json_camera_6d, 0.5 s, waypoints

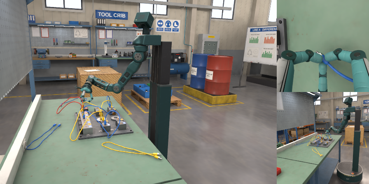R -457 91 1792, -9 97 -24, 13 25 96, 9, tips 0 -10 134, 12 7 136, -13 7 136. Base. Camera 1414, 2 -97 -24
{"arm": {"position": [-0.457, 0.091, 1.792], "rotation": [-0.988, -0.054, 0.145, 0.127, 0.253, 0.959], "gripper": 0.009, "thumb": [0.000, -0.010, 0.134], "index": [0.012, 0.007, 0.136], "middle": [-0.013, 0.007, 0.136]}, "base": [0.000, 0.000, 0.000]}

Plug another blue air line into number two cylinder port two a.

{"arm": {"position": [-0.455, -0.016, 1.766], "rotation": [-0.988, -0.054, 0.145, 0.127, 0.252, 0.959], "gripper": 0.000, "thumb": [0.000, -0.010, 0.135], "index": [-0.002, 0.003, 0.126], "middle": [0.001, 0.003, 0.125]}, "base": [0.000, 0.000, 0.000]}
